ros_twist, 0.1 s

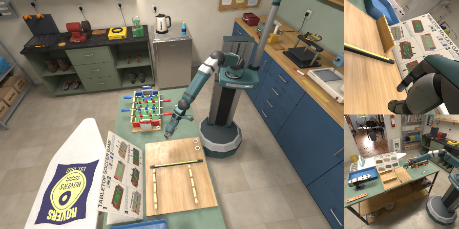R 683 -426 102, 12 -21 -97, 87 -45 20, 11, tips 15 29 124, 15 65 125, 6 44 74. Base. Camera 1336 -245 1053, -66 -15 -74, -18 98 -4

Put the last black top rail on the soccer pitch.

twist: {linear: {x: 0.115, y: 0.057, z: -0.039}, angular: {x: -0.43, y: 0.19, z: 0.58}}
gripper: {position: 0.011}
thumb: {thumb_x: 0.000, thumb_y: 0.000, thumb_z: 0.000}
index: {index_x: 0.000, index_y: 0.000, index_z: 0.000}
middle: {middle_x: 0.000, middle_y: 0.000, middle_z: 0.000}
cmd_vel: {linear: {x: 0.000, y: 0.000}, angular: {z: 0.00}}
